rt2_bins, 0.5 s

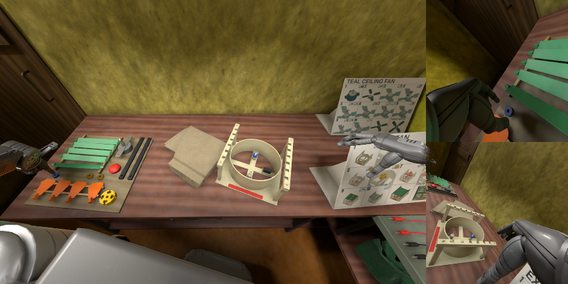R 450 -300 1083, 11 28 -95, 71 65 27, 81, tips 13 -10 103, 18 89 104, 3 90 105, -11 90 102, -24 88 86. L 274 775 862, 0 -1 -100, -12 -99 1, 20, tips 13 -17 104, 13 -62 106, 6 -37 62, -8 -34 55, -18 -33 50. Base. Head 14 49. Camera 127 20 1418, 64 16 -75, 24 -97 0

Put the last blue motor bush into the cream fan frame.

0 128 128 128 128 128 128 0 128 128 128 128 128 128 128 128 128 128 128 128 128 128 128 127 130 124 128 128 129 191 128 128 128 128 128 128 128 128 128 128 128 128 128 128 128 128 128 128 128 128
